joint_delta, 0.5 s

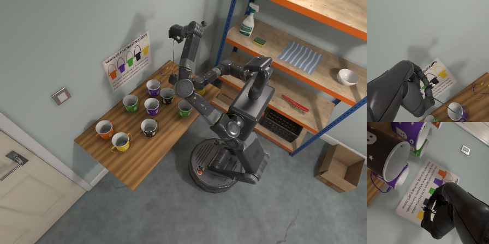R joints 64 26 -79 109 -12 -68 -4, 579 -38 1017, 90 -40 -19, 41 91 0, 0, tips 18 35 105, 19 56 107, 6 43 72, -10 40 64, -21 39 58. L joints 116 5 -66 67 59 -88 48, 570 -44 1332, 30 -6 -95, -94 17 -31, 0, tips 18 -35 107, 19 -55 108, 7 -45 63, -10 -43 56, -22 -42 51. Torso joints 301. Base. Camera -29 845 2143, 24 -46 -85, -83 -56 7

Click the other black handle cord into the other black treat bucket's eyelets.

R500500500500500500500499t500501500i500498500m500500500r500500501l500500501 L500500500500500500500499t500493497i501505497m500500500r500500500l500500500 B500500500
